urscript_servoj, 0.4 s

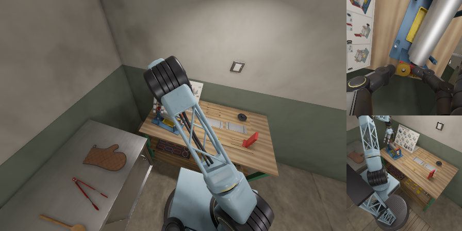R joints -57 51 -26 78 25 56 -164, 662 541 1055, 0 0 -100, -99 -15 0, 34, tips 0 -30 176, 30 119 162, 0 27 178, -30 124 157. Torso joints 632. Base. Head 17 52. Camera 13 249 1775, 59 17 -79, 29 -96 1
servoj([-0.9863, 0.8842, -0.4560, 1.3653, 0.4359, 0.9839, -2.8557])
rq_move(197)
set_thumb([0.000, -0.030, 0.176])
set_index([0.030, 0.119, 0.162])
set_middle([0.000, 0.027, 0.178])
set_ring([-0.030, 0.124, 0.157])
set_torso([0.632])
set_base([0.000, 0.000, 0.0000])
set_head([0.2891, 0.9012])

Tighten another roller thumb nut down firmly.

servoj([-0.9955, 0.8873, -0.4673, 1.3620, 0.4351, 0.9902, -2.8217])
rq_move(214)
set_thumb([0.000, -0.024, 0.176])
set_index([0.030, 0.124, 0.157])
set_middle([0.000, 0.023, 0.178])
set_head([0.2874, 0.9012])
